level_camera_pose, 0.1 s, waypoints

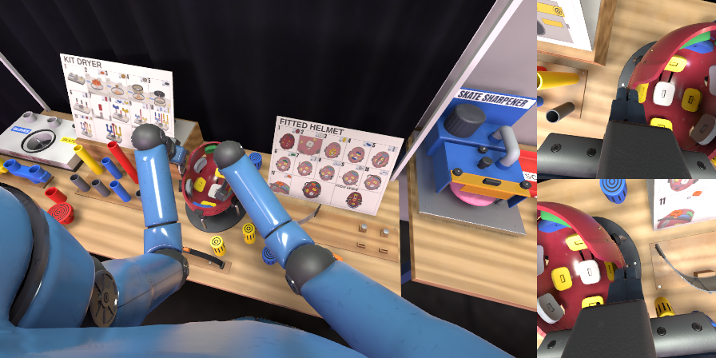R -87 705 484, 3 93 37, 96 7 -26, 3. L -289 692 534, 3 92 38, 97 6 -23, 3. Base. Head 14 56. Camera 895, 0 83 56, 100 0 0
R478676371503593537596507474003 L428673383503592538597506477003 B500500500 E500500

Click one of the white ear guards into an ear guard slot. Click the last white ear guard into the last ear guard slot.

R478676371504593536596506474000 L428673383503592538597506477000 B500499500 E495502
